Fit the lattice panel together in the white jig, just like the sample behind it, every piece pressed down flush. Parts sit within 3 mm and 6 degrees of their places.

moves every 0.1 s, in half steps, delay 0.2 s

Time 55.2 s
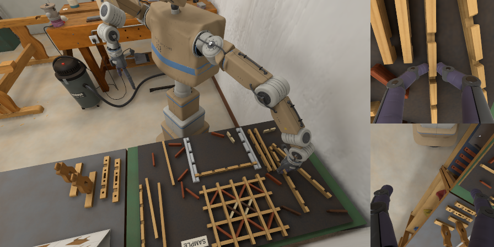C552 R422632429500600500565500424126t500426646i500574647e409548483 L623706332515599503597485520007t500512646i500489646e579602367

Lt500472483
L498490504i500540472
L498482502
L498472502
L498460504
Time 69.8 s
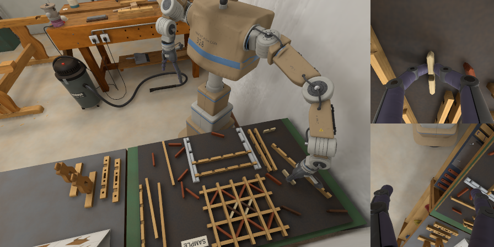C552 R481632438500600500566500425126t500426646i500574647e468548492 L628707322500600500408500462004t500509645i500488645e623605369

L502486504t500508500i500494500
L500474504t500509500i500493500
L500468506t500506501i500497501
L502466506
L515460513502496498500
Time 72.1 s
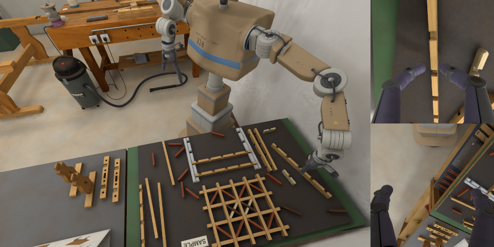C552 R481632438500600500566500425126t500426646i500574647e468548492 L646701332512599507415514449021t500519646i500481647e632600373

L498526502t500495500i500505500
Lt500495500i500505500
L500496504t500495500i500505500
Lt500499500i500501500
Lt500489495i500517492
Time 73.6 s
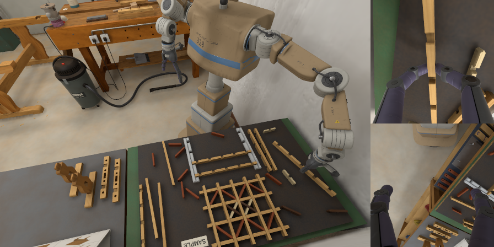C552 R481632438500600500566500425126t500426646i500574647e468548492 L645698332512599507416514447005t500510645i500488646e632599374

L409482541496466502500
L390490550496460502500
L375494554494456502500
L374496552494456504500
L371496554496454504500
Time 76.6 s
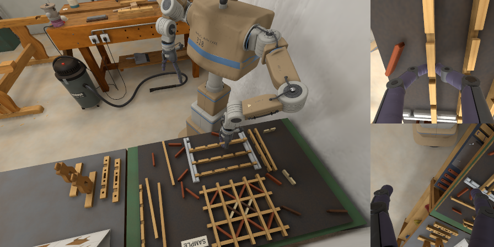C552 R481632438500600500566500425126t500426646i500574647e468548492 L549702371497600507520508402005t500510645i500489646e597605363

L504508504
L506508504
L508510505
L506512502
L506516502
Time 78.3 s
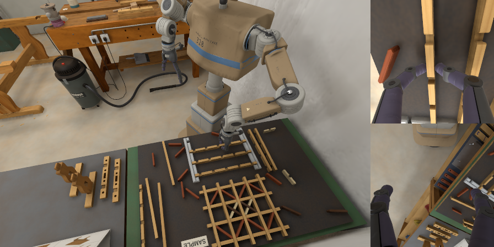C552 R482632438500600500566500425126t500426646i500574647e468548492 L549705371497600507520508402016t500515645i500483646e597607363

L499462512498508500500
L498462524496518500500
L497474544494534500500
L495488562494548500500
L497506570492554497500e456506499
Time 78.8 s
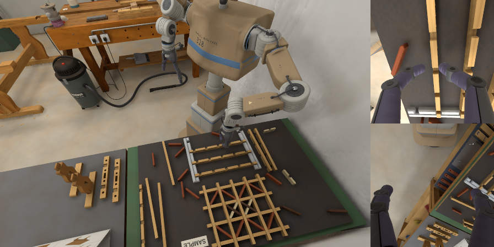C552 R481632438500600500566500425126t500426646i500574647e468548492 L549697373497600506514506401022t500519646i500481646e598604362

L497518566492552497500
L496520552494542498500
L499516532498526498500
L501508518498514498500
hold
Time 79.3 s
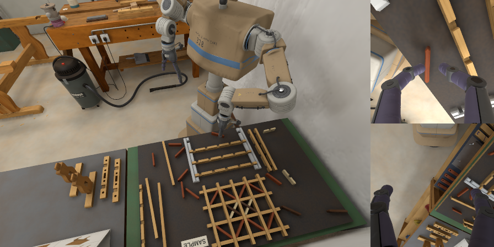C552 R481632438500600500566500425126t500426646i500574647e468548492 L548700389500600500468500405022t500519646i500481646e587607363

L500496504500500500500
hold
L500500502t500496500i500505500
L500518502500500502500
L500532502t500496500
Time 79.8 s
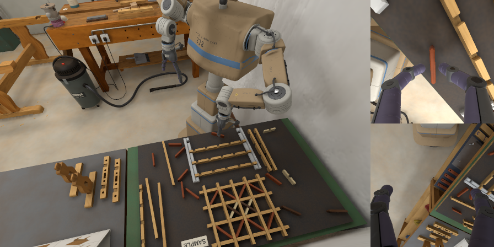C552 R481632438500600500566500425126t500426646i500574647e468548492 L548701390501600500465500406020t500518646i500481646e586608363

L500526502t500496500i500505500
Lt500496500i500505500
Lt500496500i500505500
Lt500496500i500505500
L500496502t500490496i500515493
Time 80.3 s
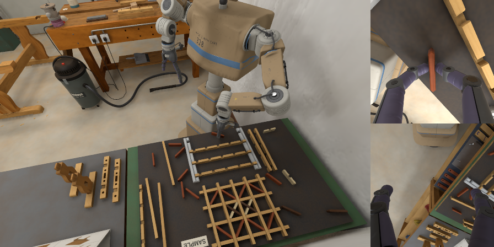C552 R481632438500600500566500425126t500426646i500574647e468548492 L548706390500600500464500407008t500512646i500488647e586611364

L500494502t500480489i500530482
L500488502t500472482i500541470
L500478502502500500500i500539472
L500464504t500473483i500540471
L502454504
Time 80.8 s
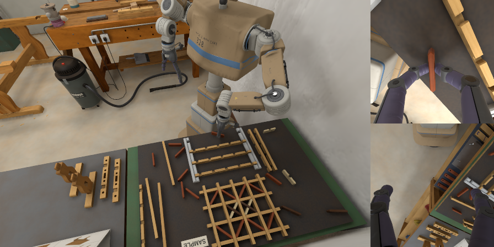C552 R481632438500600500566500425126t500426646i500574647e468548492 L548705390500600500465500406003t500509645i500490646e586610364

L502456502i500541471e498468494
L500460502e494462494
L500474504e490472497
hold
hold
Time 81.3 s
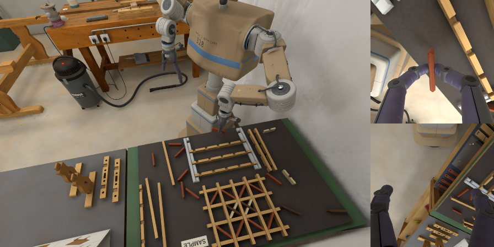C552 R481632438500600500566500425126t500426646i500574647e468548492 L548695390499600500465500406003t500509645i500490646e586602362

hold
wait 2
B501500500
B504498500
B508495500
B512493500
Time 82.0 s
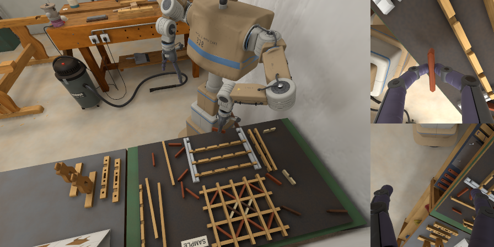C552 R481632438500600500566500425126t500426646i500574647e468548492 L547695390500600501465500406003t500509645i500490646e586602362

B516491500
B520489500
B523487500
B527484501
B531482501
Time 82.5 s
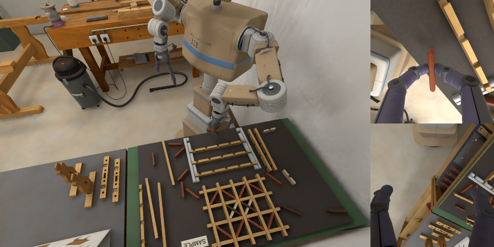C552 R472632436500600500566500425126t500426646i500574647e460548490 L538695388500600501465501406003t500509645i500490646e578602360

B534481500
B537479500
B539478500
B542476500
B543475500
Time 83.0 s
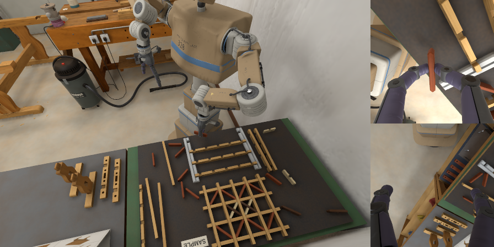C552 R452632432500600500566500425126t500426646i500574647e441548486 L519695384500600501465501406003t500509645i500490646e559602357

B545475501
B546474501
B547473500
B548472500
B548473500
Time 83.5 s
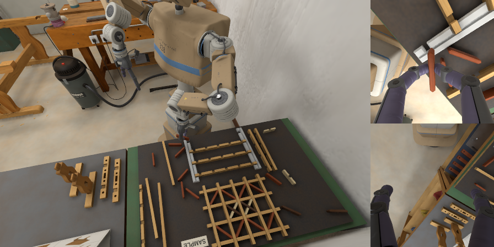C552 R423632426500600500566500425126t500426646i500574647e410548479 L489695378500600501465501406003t500509645i500490646e528602350

B547474500
B547474500
B545474501
B545474501
B542476500
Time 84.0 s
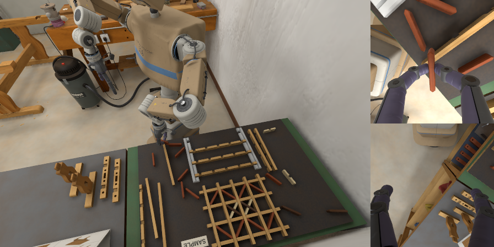C552 R395632419500600500566500425126t500426646i500574647e381548473 L461695372500600501465501406003t500509645i500490646e500602344

B541477500
B538478500
B535480500
B532482500
B528484501
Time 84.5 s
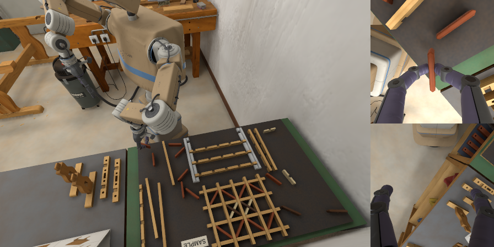C552 R373632415500600500566500425126t500426646i500574647e362548469 L439695367500600501465501406003t500509645i500490646e480602340

B525486501
B521488500
B518490500
B514492500
B509495500
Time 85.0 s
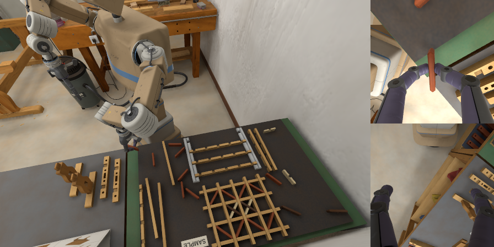C552 R358632412500600500567500425126t500426646i500574647e346548465 L425695364500600501465501406003t500509645i500490646e464602337

B505497500
Lt500474485i500541470
hold
hold
hold
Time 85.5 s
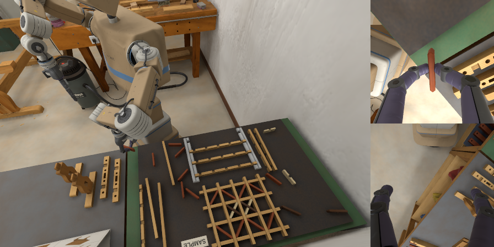C552 R354632411500600500567500425126t500426646i500574647e341548464 L421695363500600501465500406003t500509645i500490646e459602335

hold
L513496493
L530496480
L557498462
L582498448
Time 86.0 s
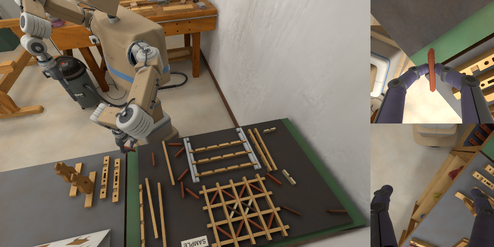C552 R354632411500600500567500425126t500426646i500574647e341548464 L422695362500600501465501406003t500509645i500490646e461601335

L603496444
L616496449498500500500
L624498458
L627498468
L630496478
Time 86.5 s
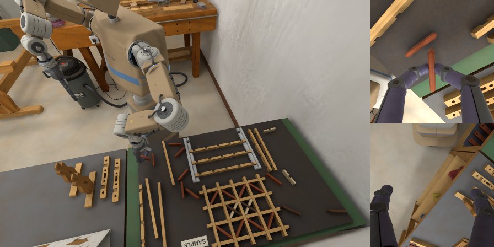C552 R354632411500600500567500425126t500426646i500574647e340548464 L451695347499600501465500406003t500509645i500490646e497598342

L631498488
L622504502e584486583
L614510509e570488578
L579512512e542494553
L549514510498502498500
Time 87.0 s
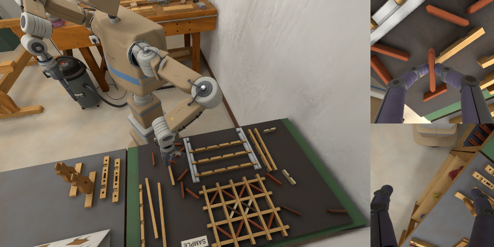C552 R354632411500600500567500425126t500426646i500574647e340548464 L481696344499600501465500406003t500509645i500490646e520594359

L524522506
L506528502
L500530502
L500528504
L500520504
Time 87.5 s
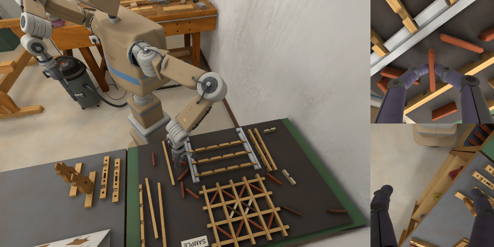C552 R354632411500600500566500425126t500426646i500574647e340548464 L490702345500600500464500407003t500509645i500490646e525594365

L500512502
L500504502
hold
hold
Lt500480489i500533479
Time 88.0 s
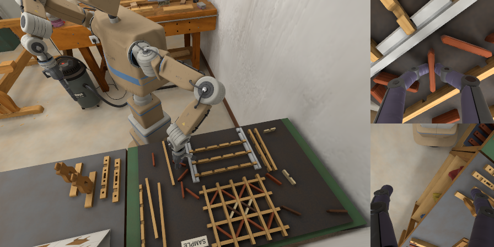C552 R354632411500600500567500425126t500426646i500574647e340548464 L490707345500600500464500407003t500509645i500490646e522595362

L500496502t500493497i500512495
Lt500501500i500499500
L500496504t500503500i500497500
L500488504t500504500i500496500
L500476502t500508500i500493500
L500470502
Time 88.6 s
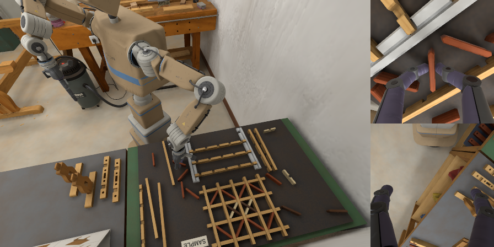C552 R354632411500600500567500425126t500426646i500574647e340548464 L490706345500600500464500407010t500513645i500487646e523595363

L498466502
L493462489498506500500
L480462472496516500500
L462474445494528498500t500500501
L444488419492540495500
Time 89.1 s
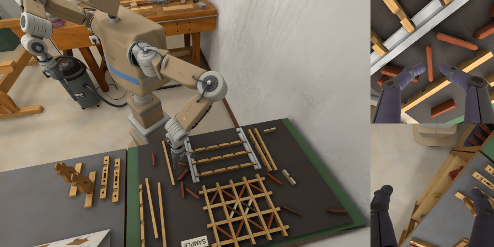C552 R354632411500600500567500425126t500426646i500574647e340548464 L488697342500600498460498409022t500520645i500481647e524593365

L431496402490546495500
L426498396490548495500
L424496392489548493500
L424496392487548493500
L424496390487548491500e400510444
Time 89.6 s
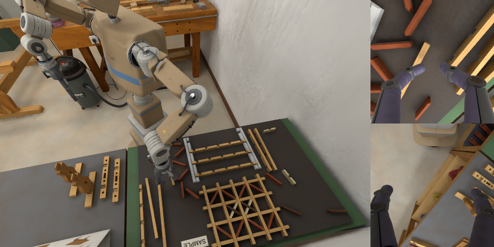C552 R354632411500600500567500425126t500426646i500574647e340548464 L473696319502600492430496429022t500520646i500481647e511596351

L424498390487548489500e388506449
L428504394489548489500
L437516407491544489500
L457518434491532493500
L473514460492522495500
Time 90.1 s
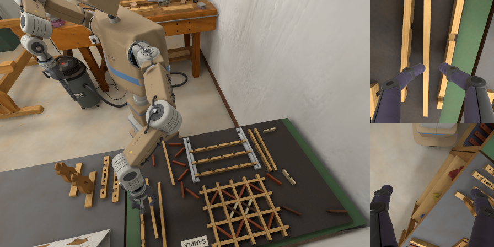C552 R354632411500600500567500425126t500426646i500574647e340548464 L453698290504598482406498466022t500520646i500481647e484599337

L489506483494512498500
hold
hold
hold
L502496502
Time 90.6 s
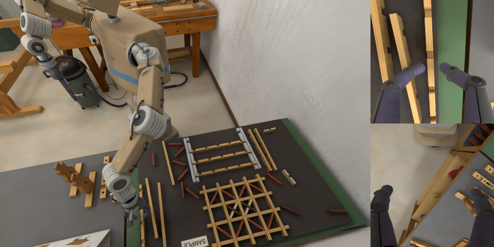C552 R354632411500600500567500425126t500426646i500574647e340548464 L447701282504597478402500480022t500520646i500481647e471603336

hold
L504506504t500494500i500505500
L506526504502498498500
L506530504t500494500i500505500
Lt500494500i500505500
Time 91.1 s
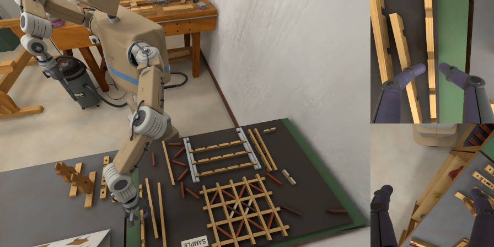C552 R354632411500600500567500425126t500426646i500574647e340548464 L448704281505597478402500479015t500516646i500484647e469605336

Lt500494500i500505500
Lt500499500i500501500
Lt500489494i500517492
Lt500478487i500532481
Lt500471481i500541471
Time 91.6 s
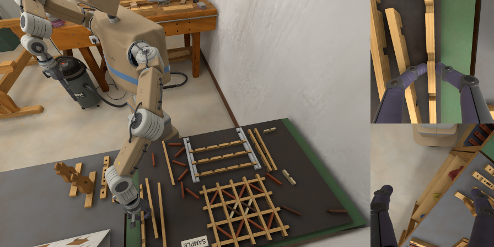C552 R354632411500600500567500425126t500426646i500574647e340548464 L448706282505598479402501479008t500511647i500487647e468606336

L500496504i500540472
L500490504t500473483
L500482504
L500468504i500541472
L502456504
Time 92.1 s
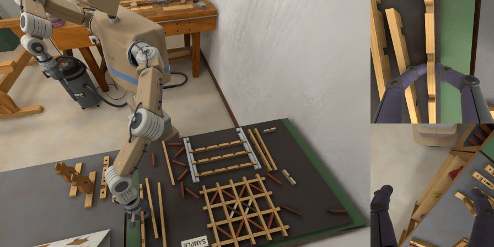C552 R354632411500600500567500425126t500426646i500574647e340548464 L448705281505598479402501479005t500509645i500488646e469606336

L502448504
L500448504
L500458504
hold
L500492504
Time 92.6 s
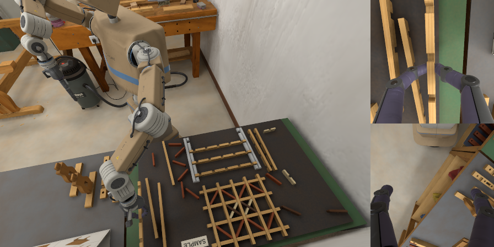C552 R354632411500600500567500425126t500426646i500574647e340548464 L448694281505598479402500479005t500509645i500488646e473599335

L500496504
hold
B498501505
B491504518
B482507535
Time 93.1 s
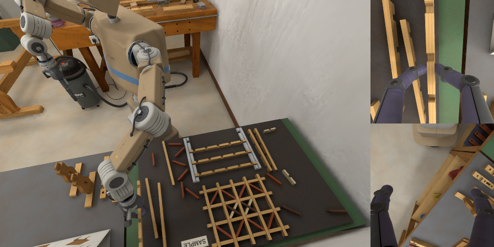C552 R354632410500600500567500426126t500426646i500574647e341548464 L449693282505598479402501478005t500509645i500488646e474599336

B474510550
B470511559
B468512562
B471511555
B478508542
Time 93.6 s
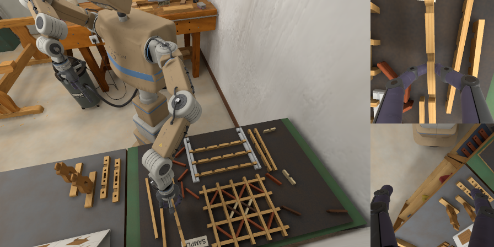C552 R379632405499600500579501439126t500426646i500574647e355548455 L495694295509598480408500461005t500509645i500488646e509599353

B488505524
hold
hold
hold
hold
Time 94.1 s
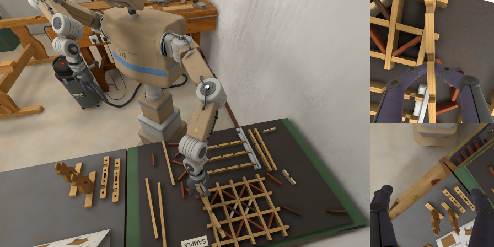C552 R389632403500600500584500445126t500426646i500574647e362548452 L513693303511598481411501454005t500509645i500488646e523599362

hold
hold
hold
hold
L505494518500492500500
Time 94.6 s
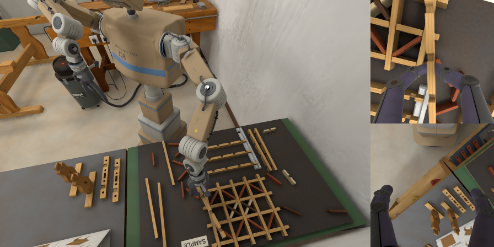C552 R389632404500600500584500445126t500426646i500574647e362548452 L514693304511598481411500454005t500509645i500488646e524599362

L513494537500482500500
L523494566500468500500t500474484i500541471
L529496591500458500500
L535496611500450500500
L535496619500448500500
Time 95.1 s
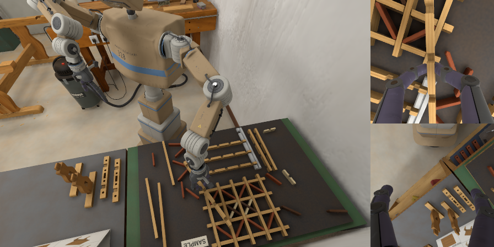C552 R389632404500600500584500445126t500426646i500574647e362548452 L518693316514598483423500436005t500509645i500488646e534598367

L532496625500446500500
L530498627502446500500
L528498627502446500500
L528498631502446500500
L526496630502446500500
